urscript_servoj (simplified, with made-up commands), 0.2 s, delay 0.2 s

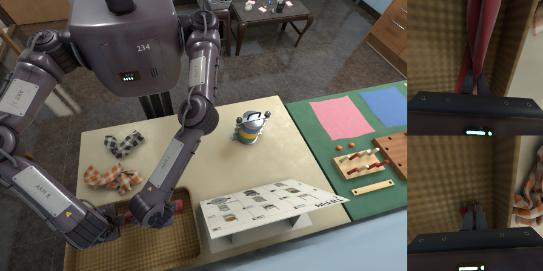R joints 85 26 -117 67 -73 17 -138, 491 -212 28, -28 0 -96, -96 0 28, 4. L joints 80 -12 -120 39 -74 28 53, 492 -24 28, -28 0 -96, -96 0 28, 7. Torso joints 754. Base. Camera 668 77 844, -49 13 -86, 24 97 1
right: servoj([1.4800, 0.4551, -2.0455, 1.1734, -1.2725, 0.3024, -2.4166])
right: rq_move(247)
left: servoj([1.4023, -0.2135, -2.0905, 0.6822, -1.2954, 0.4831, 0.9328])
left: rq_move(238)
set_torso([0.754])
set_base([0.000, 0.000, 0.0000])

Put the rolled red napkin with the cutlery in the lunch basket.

right: servoj([1.4870, 0.4760, -2.0385, 1.2042, -1.2594, 0.2791, -2.4048])
right: rq_move(189)
left: servoj([1.4142, -0.1879, -2.0654, 0.7335, -1.2871, 0.4378, 0.9595])
left: rq_move(189)
set_base([0.000, 0.000, -0.0001])
